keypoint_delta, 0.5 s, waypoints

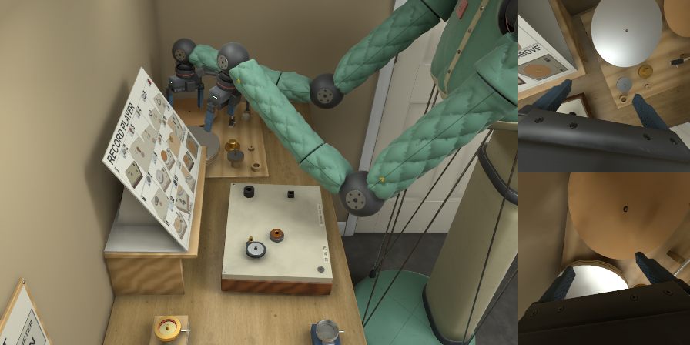R -236 856 1459, -4 99 -10, 81 9 59, 110. L -91 733 1185, -20 98 7, 52 4 86, 110. Base. Camera 1790, 2 62 79, 100 -4 0

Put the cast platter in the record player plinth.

R476510473500506515533491454 L447585543536500489512507505 B500500500
